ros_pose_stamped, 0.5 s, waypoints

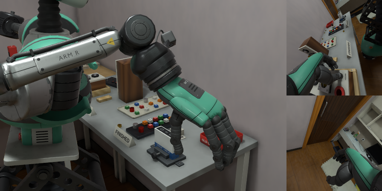R 261 -479 343, 1 -1 -100, 77 -63 1, 60, tips 15 9 124, 21 84 125, 4 84 125, -12 85 122, -27 87 109. L 113 649 122, 0 -1 -100, -74 67 -1, 15, tips 15 -32 125, 23 -61 125, 6 -63 125, -10 -40 66, -22 -39 59. Base. Camera 50 -907 645, 24 89 -39, 96 -27 -3
right_pose: {position: {x: 0.2613, y: -0.4788, z: 0.3430}, orientation: {x: 0.903, y: 0.429, z: 0.000, w: 0.008}}
right_gripper: {position: 0.0599}
right_thumb: {thumb_x: 0.0152, thumb_y: 0.0094, thumb_z: 0.1242}
right_index: {index_x: 0.0210, index_y: 0.0842, index_z: 0.1254}
right_middle: {middle_x: 0.0041, middle_y: 0.0845, middle_z: 0.1253}
right_ring: {ring_x: -0.0124, ring_y: 0.0851, ring_z: 0.1217}
right_little: {little_x: -0.0274, little_y: 0.0865, little_z: 0.1094}
left_pose: {position: {x: 0.1135, y: 0.6489, z: 0.1216}, orientation: {x: 0.403, y: -0.915, z: 0.005, w: 0.002}}
left_gripper: {position: 0.0146}
left_thumb: {thumb_x: 0.0150, thumb_y: -0.0324, thumb_z: 0.1245}
left_index: {index_x: 0.0234, index_y: -0.0614, index_z: 0.1254}
left_middle: {middle_x: 0.0060, middle_y: -0.0626, middle_z: 0.1250}
left_ring: {ring_x: -0.0100, ring_y: -0.0400, ring_z: 0.0658}
left_little: {little_x: -0.0217, little_y: -0.0389, little_z: 0.0593}
base: {forward: 0.0000, left: 0.0000, turn_left: 0.000}

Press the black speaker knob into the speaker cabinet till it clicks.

right_pose: {position: {x: 0.2612, y: -0.4787, z: 0.3430}, orientation: {x: 0.903, y: 0.429, z: 0.000, w: 0.008}}
right_gripper: {position: 0.0605}
right_thumb: {thumb_x: 0.0152, thumb_y: 0.0088, thumb_z: 0.1244}
right_index: {index_x: 0.0210, index_y: 0.0846, index_z: 0.1255}
right_middle: {middle_x: 0.0041, middle_y: 0.0847, middle_z: 0.1253}
right_ring: {ring_x: -0.0124, ring_y: 0.0849, ring_z: 0.1217}
right_little: {little_x: -0.0274, little_y: 0.0866, little_z: 0.1094}
left_pose: {position: {x: 0.1135, y: 0.6490, z: 0.1031}, orientation: {x: 0.403, y: -0.915, z: 0.006, w: 0.001}}
left_gripper: {position: 0.0129}
left_thumb: {thumb_x: 0.0153, thumb_y: -0.0326, thumb_z: 0.1247}
left_index: {index_x: 0.0244, index_y: -0.0603, index_z: 0.1252}
left_middle: {middle_x: 0.0060, middle_y: -0.0603, middle_z: 0.1248}
left_ring: {ring_x: -0.0100, ring_y: -0.0400, ring_z: 0.0668}
left_little: {little_x: -0.0212, little_y: -0.0389, little_z: 0.0598}
base: {forward: 0.0001, left: 0.0000, turn_left: 0.000}
